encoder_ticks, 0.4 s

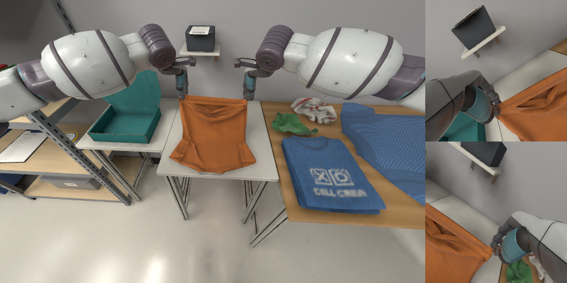R joints 114 46 -85 104 56 -75 64, 808 -153 210, -1 0 -100, 100 -3 -1, 0, tips 20 58 149, 31 67 154, 5 64 152. L joints 110 43 -80 101 55 -75 58, 826 131 210, -1 0 -100, -100 4 1, 0, tips 22 -53 151, 31 -69 154, 6 -66 153. Torso joints 433. Base. Head 0 48. Camera 216 0 584, 67 0 -74, 0 -100 0
3345,2566,1079,3235,2680,1190,2777,0,20,58,149,31,67,154,5,64,152,3301,2532,1139,3196,2672,1191,2704,0,22,-53,151,31,-69,154,6,-66,153,433,0,0,2048,2048,2595

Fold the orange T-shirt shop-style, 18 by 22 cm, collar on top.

3307,2520,1062,3119,2649,1267,2742,0,24,74,142,30,52,147,6,61,150,3267,2480,1121,3076,2641,1268,2667,0,25,-73,142,29,-52,147,6,-61,151,432,0,0,2048,2048,2595
